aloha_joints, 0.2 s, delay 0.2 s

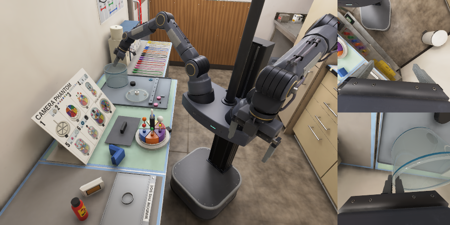R joints 87 37 19 64 14 42 -65, 291 -788 116, 50 -22 -84, 40 92 0, 7. L joints -17 5 -23 94 -18 80 -3, 397 322 308, 0 0 -100, 0 100 0, 110. Torso joints 575. Base. Camera 854 459 758, -52 -58 -63, -76 64 4
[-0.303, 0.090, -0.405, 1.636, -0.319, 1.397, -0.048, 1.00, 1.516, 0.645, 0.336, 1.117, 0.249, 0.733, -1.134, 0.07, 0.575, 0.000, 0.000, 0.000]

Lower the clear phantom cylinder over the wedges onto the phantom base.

[-0.302, 0.090, -0.405, 1.636, -0.318, 1.397, -0.049, 1.00, 1.514, 0.623, 0.333, 1.113, 0.249, 0.756, -1.122, 0.00, 0.575, 0.000, 0.000, 0.000]
